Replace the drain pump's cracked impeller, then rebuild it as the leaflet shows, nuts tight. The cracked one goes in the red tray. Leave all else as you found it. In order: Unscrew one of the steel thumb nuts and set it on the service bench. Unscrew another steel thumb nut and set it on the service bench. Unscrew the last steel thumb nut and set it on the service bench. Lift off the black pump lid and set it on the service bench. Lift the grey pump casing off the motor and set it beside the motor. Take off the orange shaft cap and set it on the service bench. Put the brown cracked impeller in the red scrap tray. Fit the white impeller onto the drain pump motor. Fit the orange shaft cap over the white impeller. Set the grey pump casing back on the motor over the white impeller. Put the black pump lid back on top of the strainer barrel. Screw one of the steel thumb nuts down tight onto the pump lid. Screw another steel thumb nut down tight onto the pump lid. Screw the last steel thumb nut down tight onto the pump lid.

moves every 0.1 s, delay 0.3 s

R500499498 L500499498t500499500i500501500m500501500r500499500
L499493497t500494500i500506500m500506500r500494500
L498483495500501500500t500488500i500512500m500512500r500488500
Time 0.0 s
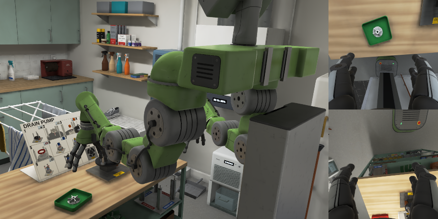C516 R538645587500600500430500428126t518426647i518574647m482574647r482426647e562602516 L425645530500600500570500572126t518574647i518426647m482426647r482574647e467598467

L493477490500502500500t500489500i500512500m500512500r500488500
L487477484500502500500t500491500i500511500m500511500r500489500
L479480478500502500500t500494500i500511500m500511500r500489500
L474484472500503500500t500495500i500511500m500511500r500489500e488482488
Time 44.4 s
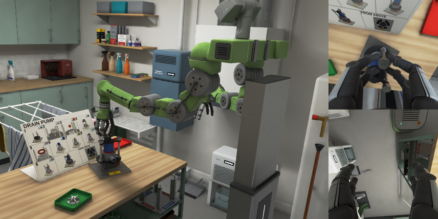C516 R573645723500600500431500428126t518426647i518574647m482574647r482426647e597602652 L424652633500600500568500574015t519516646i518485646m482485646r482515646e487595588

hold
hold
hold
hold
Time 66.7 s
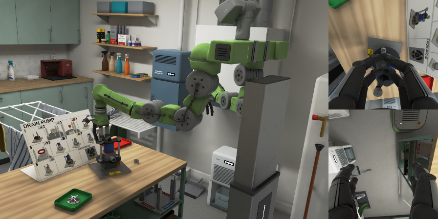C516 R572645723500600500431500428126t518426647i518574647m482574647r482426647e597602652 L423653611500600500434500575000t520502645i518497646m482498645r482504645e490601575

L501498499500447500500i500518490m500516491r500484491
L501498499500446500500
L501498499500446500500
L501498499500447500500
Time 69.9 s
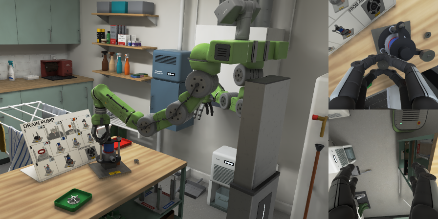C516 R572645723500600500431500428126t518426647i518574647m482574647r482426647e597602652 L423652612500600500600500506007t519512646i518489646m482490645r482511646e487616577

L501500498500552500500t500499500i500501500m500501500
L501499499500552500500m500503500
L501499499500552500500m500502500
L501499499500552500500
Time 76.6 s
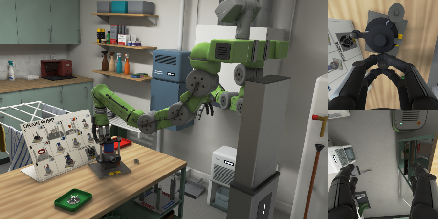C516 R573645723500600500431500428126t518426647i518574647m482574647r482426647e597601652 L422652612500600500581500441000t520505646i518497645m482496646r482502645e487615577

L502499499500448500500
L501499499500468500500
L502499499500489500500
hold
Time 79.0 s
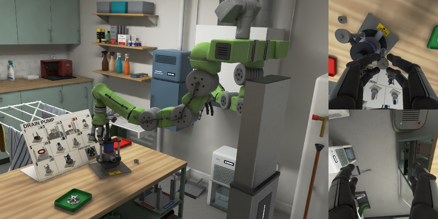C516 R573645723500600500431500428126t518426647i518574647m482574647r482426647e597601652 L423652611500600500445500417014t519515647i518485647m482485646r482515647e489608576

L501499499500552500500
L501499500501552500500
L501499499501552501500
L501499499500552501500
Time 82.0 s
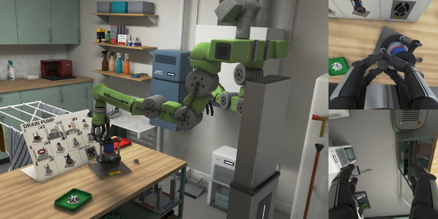C516 R573645723500600500431500428126t518426647i518574647m482574647r482426647e597601652 L423652611500600500546500589000t519507648i518493648m482493647r482507647e491596575

L500499499500444501500
L500499499500444501500
L500498499500445500500
L500499499500445500500t499487494
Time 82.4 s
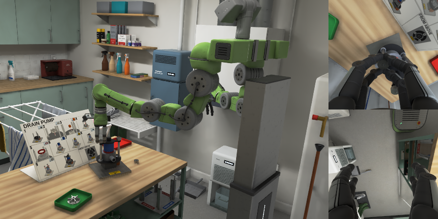C516 R573645723500600500431500428126t518426647i518574647m482574647r482426647e597601652 L423652611500600500465500594000t519505647i518494647m482496646r482502645e490600575

L500499499500444500500
L501498499500444500500i500516492
L501498499500444500500
L501499499500444500500
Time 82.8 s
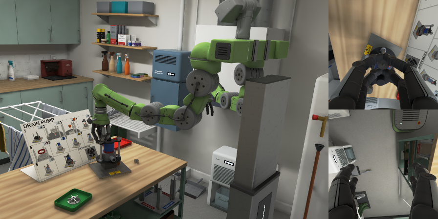C516 R573645723500600500431500428126t518426647i518574647m482574647r482426647e597601652 L423652612500600500407500538000t519504646i518497646m482495646r482502645e490604576

L501498499500444500500
L501498499500444500500
L501499499500445500500
L501499499500445500500
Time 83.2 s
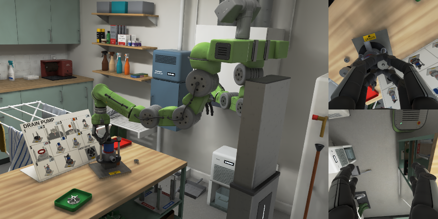C516 R572645723500600500431500428126t518426647i518574647m482574647r482426647e597601652 L423652612500600500415500447000t519504646i518496646m482496646r482502645e489608576

L501499499500444500500
L501499499500444500500
L501498499500444500500
L501499499500444500500
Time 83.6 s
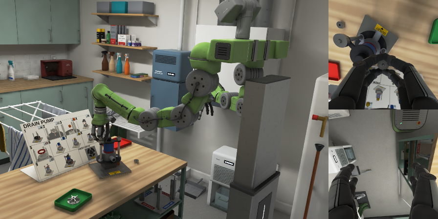C516 R573645723500600500431500428126t518426647i518574647m482574647r482426647e597601652 L423652612500600500472500404000t519504646i518496646m482496646r482502645e488611576

L501499499500445500500
L501498499500445500500
L501499499500444500500
L501499499500444501500
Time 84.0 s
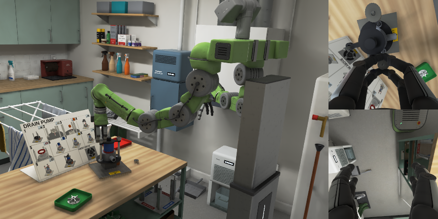C516 R573645723500600500431500428126t518426647i518574647m482574647r482426647e597601652 L423652611500600500561500421000t519504646i518497646m482496646r482502645e487613577

L501498499500444501500
L501498499500444500500
L501499499500449500500
L501499499500468500500
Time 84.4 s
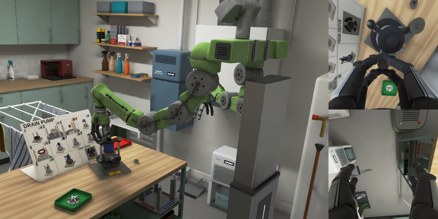C516 R573645723500600500431500428126t518426647i518574647m482574647r482426647e597601652 L423652611500600500600500492000t519504647i518496646m482496646r482502645e487616577

L501499499500488500500
Lt499490495i500514493m500513494r500489495
Lt499491496i500512494m500511495r500491496
Lm500511494r500490495
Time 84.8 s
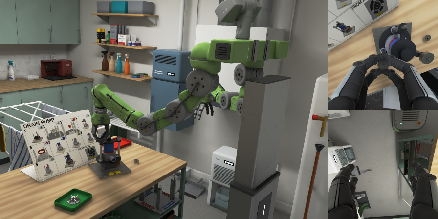C516 R573645723500600500431500428126t518426647i518574647m482574647r482426647e597601652 L423652611500600500592500540000t519504647i518497646m482496646r482502645e486617577

L501498499500500500500t499496497i500507496m500506496r500495497
L501498499500502500500t499504499i500497499m500496499r500505500
L501498499500521500500t499510500i500489500m500490501r500512501
L501497499500541500500t499511501i500488501m500488502r500513502
L502498500500550500500t499510501i500488501m500490502r500512502
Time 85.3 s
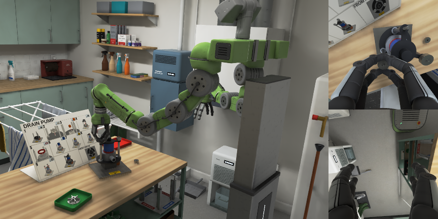C516 R572645723500600500431500428126t518426647i518574647m482574647r482426647e597601652 L422652611500600500592500540000t519505646i518496646m482496645r482503645e486617577

L502499500500552500500i500495501m500496501r500506501
L502500499500552500500t500501500i500499500m500499500r500501500
L501499499500552500500t500498500e502492499
L501499499500552500500
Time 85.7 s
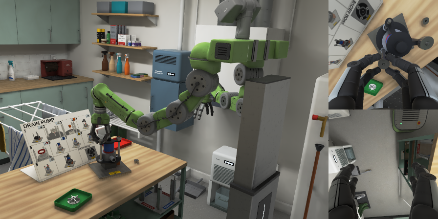C516 R573645723500600500431500428126t518426647i518574647m482574647r482426647e597601652 L422652612500600500598500482016t518516647i518484646m482485647r482516647e487615577

L501499499500552500500r500499500
L501499498500552500500
L501499499500552500500
L501499499500552500500
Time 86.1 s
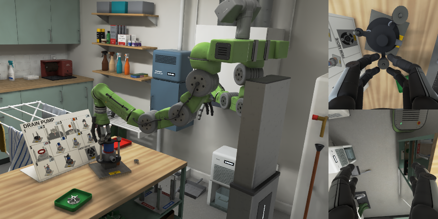C516 R573645723500600500431500428126t518426647i518574647m482574647r482426647e597601652 L423652612500600500558500418015t518515647i518484646m482485647r482516647e488612577

L501500499500552500500
L501499499500552500500
L501499499500552500500
L501499499500552500500
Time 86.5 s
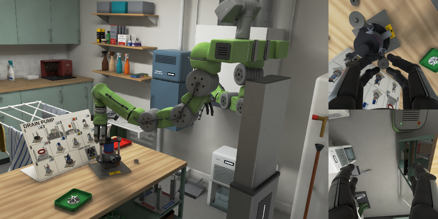C516 R573645723500600500431500428126t518426647i518574647m482574647r482426647e597601652 L423652611500600500473500404015t518515647i518484646m482485647r482515647e488610576

L501499499500552500500
L501499499500552500500
L501499499500552500500
L501499499500552500500
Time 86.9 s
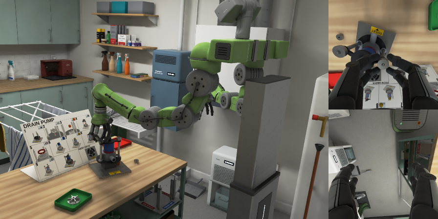C516 R573645723500600500431500428126t518426647i518574647m482574647r482426647e597601652 L422652611500600500419500442015t518515647i518484646m482485647r482515647e489607576

L501499499500552500500
L501499499501552500500
L501499499501552500500
L501500499500552501500
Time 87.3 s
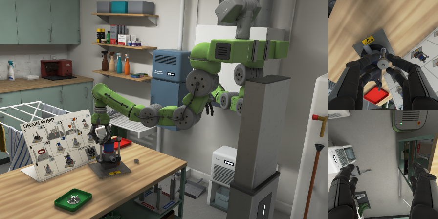C516 R573645723500600500431500428126t518426647i518574647m482574647r482426647e597601652 L423652611500600500401501516015t518515647i518484646m482485647r482515647e489604576

L501500499500552501500e501488500
L501499499500552500500
L501499499500552500500
L501499500500552500500
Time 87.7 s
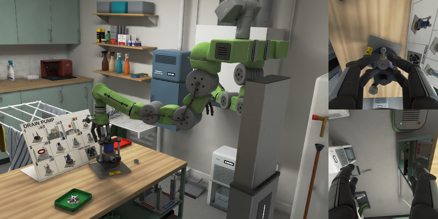C516 R573645723500600500431500428126t518426647i518574647m482574647r482426647e597601652 L423652611500600500441500581015t518515647i518484646m482485647r482515647e490600575

L501499499500552500500
L501499499501552500500
L501500499501549500500
L501499499500531500500
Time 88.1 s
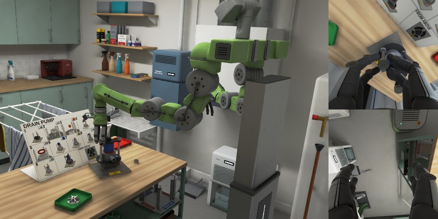C516 R573645723500600500431500428126t518426647i518574647m482574647r482426647e597601652 L423652612500600499515500599015t518515647i518484646m482485647r482515647e491596575

hold
hold
hold
Lt500495500i500505500m500506500r500495500
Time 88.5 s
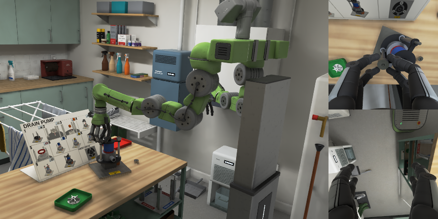C516 R573645723500600500431500428126t518426647i518574647m482574647r482426647e597601652 L423652611500600500566500575015t518515647i518484646m482485647r482515647e491593575

L500499499500499500500
L501499499500498500500t500494500i500505500m500506500r500495500
L501500499t500494500i500505500m500506500r500494500
L501500499500498501500t500494500i500505500m500501500r500495500
L501499499500494501500i500505500m500500499r500494500
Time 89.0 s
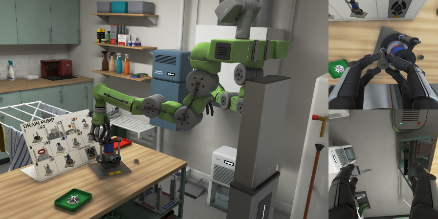C516 R573645723500600500431500428126t518426647i518574647m482574647r482426647e597601652 L423652611500600500565500576006t518511647i518489647m482489647r482511647e491593575

L501499499500476500500t500498499i500502500m500504499r500497499
L501500499501456500500t500494497i500507496m500511496r500492496
L501500499501446500500t500489495i500514493m500518493r500486493
L501499499500445500500t500487494i500517492m500519491r500483492
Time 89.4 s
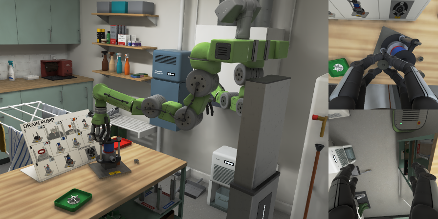C516 R573645723500600500431500428126t518426647i518574647m482574647r482426647e597601652 L423652612500600500558501581000t519507648i518492647m482490647r482507648e491595575

L501499499500445500500i500516492r500484492
L500498499500444500500
L500498499500444500500t499490495
L500498499500444500500i500514493m500515492
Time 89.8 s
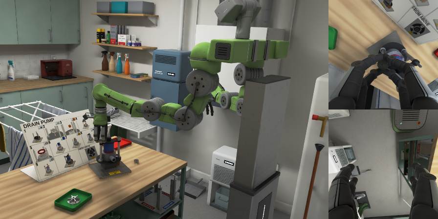C516 R572645723500600500431500428126t518426647i518574647m482574647r482426647e597601652 L423652611500600500483500599000t519503646i518496645m482496646r482502645e491599575

L501498499500445500500
L501499499500445500500
L501499499500444500500
L501498499500444500500r500486493
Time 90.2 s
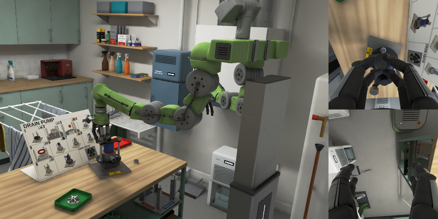C516 R573645723500600500431500428126t518426647i518574647m482574647r482426647e597601652 L423652612500600500416500554000t520503646i518496645m482496646r482502645e490603575

L501498499500445500500
L501499499500445500500
L501498499500444500500m500516492
L501498499500445500500
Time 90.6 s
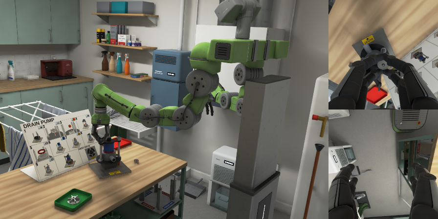C516 R573645723500600500431500428126t518426647i518574647m482574647r482426647e597601652 L423652612500600500403500474000t520503646i518496645m482496646r482502645e489607576

L501499499500445500500
L501499499500444500500
L501499499500444500500
L501499499500445500500
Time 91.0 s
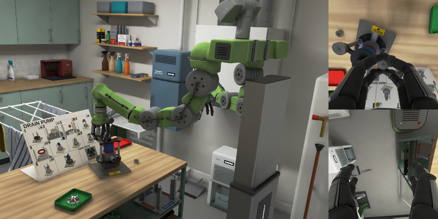C516 R572645723500600500431500428126t518426647i518574647m482574647r482426647e597601652 L423652612500600500454500411000t520503646i518496645m482496646r482502645e489610576

L501499498500445500500
L501499499501444500500
L501499499501444500500
L501498499500445500500
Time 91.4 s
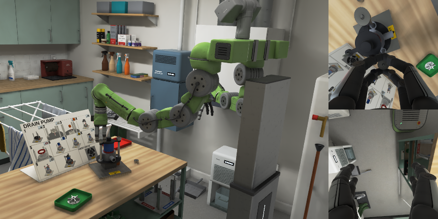C516 R573645723500600500431500428126t518426647i518574647m482574647r482426647e597601652 L423652612500600500534500406000t520503646i518496645m482496646r482502645e488613577

L501499499500445500500t499490495i500512494m500513493r500488494
L501499499500445500500t499489495i500514493m500516492r500486493
L502498499500444500500
L501499499500448500500t499489494
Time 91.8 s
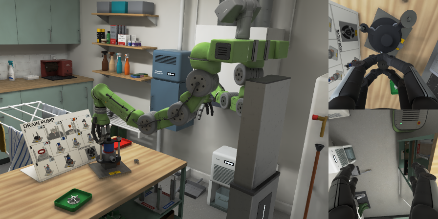C516 R573645723500600500431500428126t518426647i518574647m482574647r482426647e597601652 L422652611500600500592500462000t520504646i518496645m482497646r482502645e487615577

L501499499500468500500t499489494
L501499499500488500500i500515493
Lt499490495i500512494m500514493r500488494
Lt499491496i500511495m500512494r500489495
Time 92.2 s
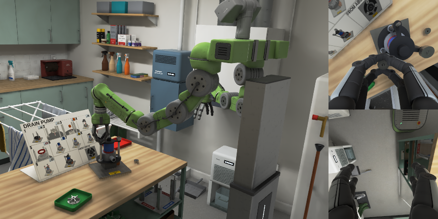C516 R573645723500600500431500428126t518426647i518574647m482574647r482426647e597601652 L423652611500600500592500539000t520503646i518496645m482497646r482503646e486616577

Lt499494498i500507497m500509496r500492497
L501498499t499498498i500503498m500504497r500497498
L501498499501503500500t499506500i500495500m500495500r500506500
L501498499501522500500t499511500i500490501m500489500r500511500
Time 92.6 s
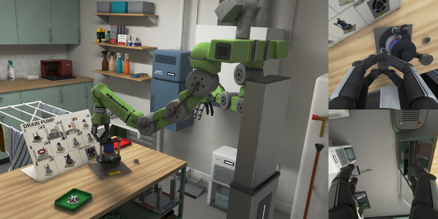C516 R573645723500600500431500428126t518426647i518574647m482574647r482426647e597601652 L423652611500600500591500541000t520503647i518496646m482497646r482503646e486616578

L501498500500543500500t499511501i500489501m500488501r500512501
L502499500500553500500t499509500i500490501m500489501r500510501e502491500
L502499499500554500500i500496500m500495500
L502499498500554500500t500501500i500499500m500499500r500501500
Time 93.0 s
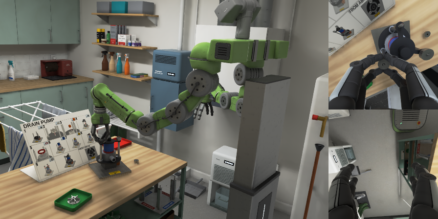C516 R572645723500600500431500428126t518426647i518574647m482574647r482426647e597601652 L422652611500600500600500510008t519513647i518488646m482489646r482512646e486616577

L501499499500554500500t500498500i500501500r500499500
L500499499500555500500m500501500
L501499499500555500500t500499500
L501499499501555500500
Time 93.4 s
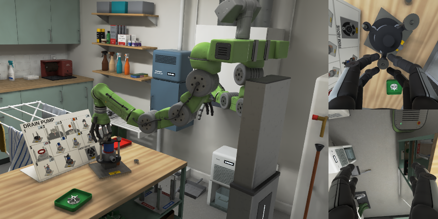C516 R573645723500600500431500428126t518426647i518574647m482574647r482426647e597601652 L423652611500600500576500434016t519516647i518484646m482484647r482516647e487613577

L501499499501555500500e502490499
L501499499500554500500
L501499499500554500500
L501499499500554501500
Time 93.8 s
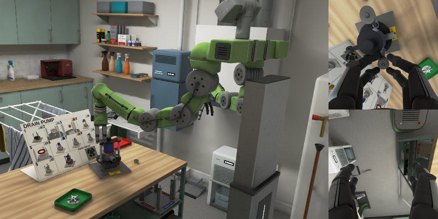C516 R572645723500600500431500428126t518426647i518574647m482574647r482426647e597601652 L422652611500600500503500400014t518515646i518485647m482485647r482515647e488609576

L501499499500555501500
L501499499500555500500
L501499500500555500500
L501499499500555500500
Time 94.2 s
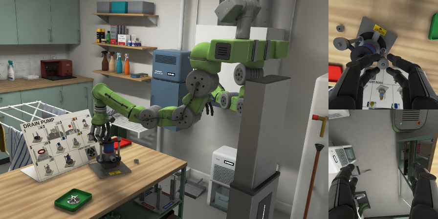C516 R573645723500600500431500428126t518426647i518574647m482574647r482426647e597601652 L423652611500600500429500429014t518515646i518485647m482485647r482515647e489606576

L501499499500554500500
L501499499500554500500
L501500499500555500500
L501500499500555500500
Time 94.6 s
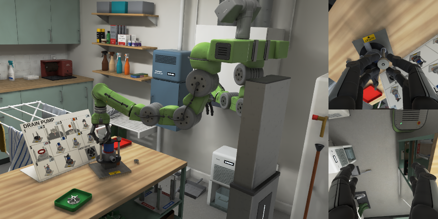C516 R573645723500600500431500428126t518426647i518574647m482574647r482426647e597601652 L423652611500600500400500503014t518515646i518485647m482485647r482515647e490603576

L501499499501554500500
L501499499501554501500
L501499499500555501500
L501500499500555500500
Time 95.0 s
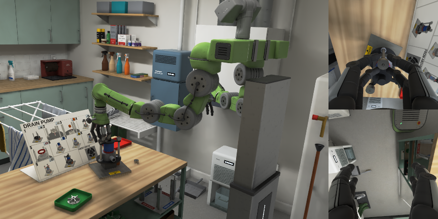C516 R573645723500600500431500428126t518426647i518574647m482574647r482426647e597601652 L422652611500600500442500581014t518515646i518485647m482485647r482515647e490599575

L501499499500551500500
L501499499500532500500
hold
hold
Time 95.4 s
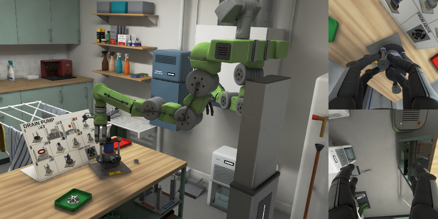C516 R573645723500600500431500428126t518426647i518574647m482574647r482426647e597601652 L423652611500600500508500600014t518515646i518485647m482485647r482515647e491596575

hold
Lt500495500i500505500m500505500r500495500
hold
Lt500495500i500505500m500505500r500495500
Lt500495500i500505500m500505500r500494500
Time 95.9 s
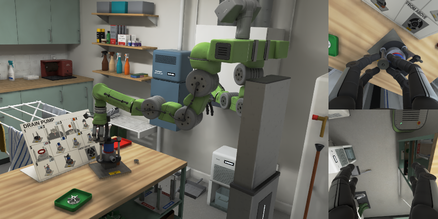C516 R573645723500600500431500428126t518426647i518574647m482574647r482426647e597601652 L423652611500600500518500598012t518514647i518486647m482486647r482515647e491595575

Lt500495500i500505500m500505500r500494500
Lt499500500i500500499m500505500r500494500
Lt500498499i500504498m500504498r500495498
Lt500493497i500511495m500509495r500491495
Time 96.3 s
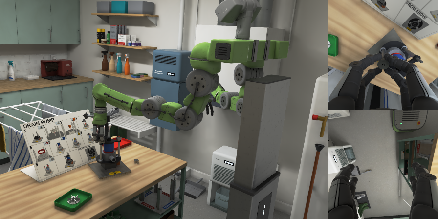C516 R573645723500600500431500428126t518426647i518574647m482574647r482426647e597601652 L423652611500600500518500598002t519508647i518490647m482491647r482509647e491595575

Lt500491496i500513495m500511494r500489494
Li500510496r500491495
L501499499500488500500t500492496i500510496m500511495r500489495
L501499499500467500500
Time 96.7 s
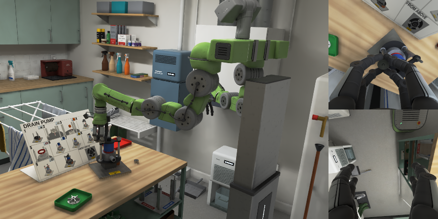C516 R572645723500600500431500428126t518426647i518574647m482574647r482426647e597601652 L423652611500600500518500598000t519507646i518494645m482493646r482506646e491595575

L501499499500452500500
L501499499500446500500t500492496i500511495m500512494r500488494
L501499499500446500500t500491496i500513494m500514494r500487494
L501499499500446500500t500490495i500514493m500515493r500485493
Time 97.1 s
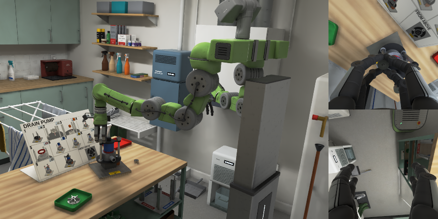C516 R573645723500600500431500428126t518426647i518574647m482574647r482426647e597601652 L423652611500600500476500597000t519506646i518494646m482493646r482505646e490598575

L501499499500446500500t499489495r500485492
L501499499500445500500i500514493m500516492
L501499499500445500500
L501499499500446500500
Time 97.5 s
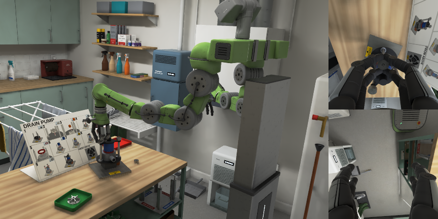C516 R573645723500600500431500428126t518426647i518574647m482574647r482426647e597601652 L423652611500600500413500550000t519506646i518495645m482493646r482505646e490602575

L501499499500446500500
L501499499500446500500
L501499499500446500500
L501499499500446500500
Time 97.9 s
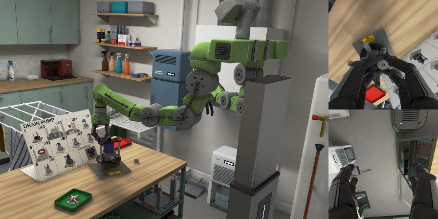C516 R573645723500600500431500428126t518426647i518574647m482574647r482426647e597601652 L423652611500600500404500471000t519506646i518495645m482493646r482505646e490606576

L501499499500446500500
L501499499500446500500
L501499499500446500500
L501499499500445500500
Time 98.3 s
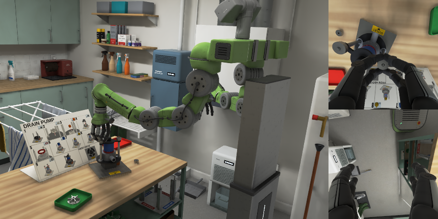C516 R573645723500600500431500428126t518426647i518574647m482574647r482426647e597601652 L423652611500600500455500411000t519506646i518495645m482493646r482505646e489609576

L501499499500446500500
L501499499500446500500
L501499499501446500500
L501499499501446500500
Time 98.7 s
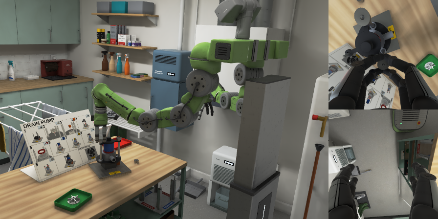C516 R573645723500600500431500428126t518426647i518574647m482574647r482426647e597601652 L423652611500600499543500410000t519506646i518495645m482494646r482505646e488612577

L501499499500446500500
L501499499500446500500
L501499499500446500500
L501499499500446500500
